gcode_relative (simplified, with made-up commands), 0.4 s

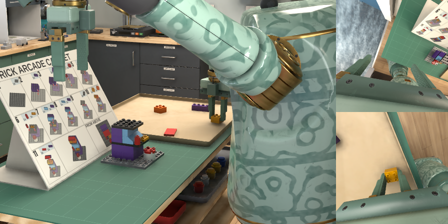R 246 -548 27, -1 1 -100, -92 39 1, 30. L 446 216 306, 0 0 -100, 0 -100 0, 110. Base. Camera 51 1220 499, 19 -95 -25, -98 -20 1

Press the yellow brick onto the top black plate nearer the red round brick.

T1 G91 G1 X-0.1 Y-0.9 Z28.4 A0.0 B0.0 C0.0 S0.0
